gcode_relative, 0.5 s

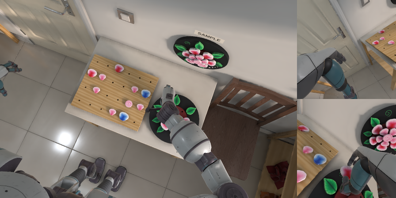R 614 -252 82, 1 0 -100, 99 12 1, 26, tips 24 26 134, 25 89 135, 9 55 79. L 379 521 236, 1 0 -100, -100 0 -1, 119, tips 22 14 152, 30 -130 154, 6 -130 154. Base. Camera 288 -267 1412, 21 8 -97, 36 -93 0

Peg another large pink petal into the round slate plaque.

T1 G91 G1 X-9.9 Y-44.1 Z-23.3 A-0.2 B-0.1 C2.4 S10.9
